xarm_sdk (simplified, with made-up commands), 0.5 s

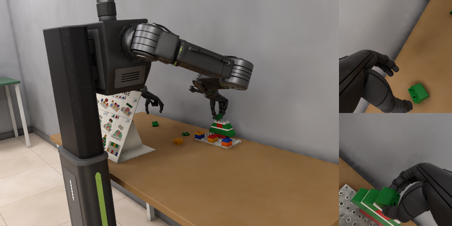R 524 -44 111, 1 -1 -100, 100 6 1, 26, tips 13 18 104, 20 57 105, 6 57 105, -9 35 47, -18 35 43. L 451 364 81, 0 0 -100, -89 45 0, 56, tips 13 -5 104, 20 -74 105, 5 -74 105, -8 -34 56, -18 -33 51. Base. Camera -491 -1044 506, 58 78 -25, 79 -61 -8
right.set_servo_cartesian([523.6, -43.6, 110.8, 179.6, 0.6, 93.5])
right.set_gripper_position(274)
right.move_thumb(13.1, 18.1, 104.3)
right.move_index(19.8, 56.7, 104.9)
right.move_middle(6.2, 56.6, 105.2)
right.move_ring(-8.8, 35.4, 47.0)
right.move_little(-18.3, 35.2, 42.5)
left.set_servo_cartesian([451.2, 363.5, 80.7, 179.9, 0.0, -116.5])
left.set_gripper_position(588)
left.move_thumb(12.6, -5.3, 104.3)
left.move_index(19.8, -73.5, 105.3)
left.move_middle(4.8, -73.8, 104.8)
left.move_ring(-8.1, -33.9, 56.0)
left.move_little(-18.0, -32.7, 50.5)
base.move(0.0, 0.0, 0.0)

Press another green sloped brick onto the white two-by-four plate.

right.set_servo_cartesian([527.4, -47.9, 102.0, 179.7, 1.6, 94.0])
right.set_gripper_position(116)
right.move_thumb(14.8, 43.3, 96.4)
right.move_index(18.9, 44.9, 101.1)
right.move_middle(4.2, 44.6, 101.2)
right.move_ring(-9.0, 35.6, 46.8)
right.move_little(-18.0, 35.2, 42.4)
left.set_servo_cartesian([451.3, 363.5, 80.6, 179.9, 0.0, -116.5])
left.set_gripper_position(591)
left.move_thumb(12.7, -4.9, 104.1)
left.move_index(19.8, -73.7, 105.3)
left.move_middle(4.9, -74.0, 104.8)
left.move_ring(-8.2, -34.0, 56.3)
left.move_little(-17.9, -32.7, 50.6)
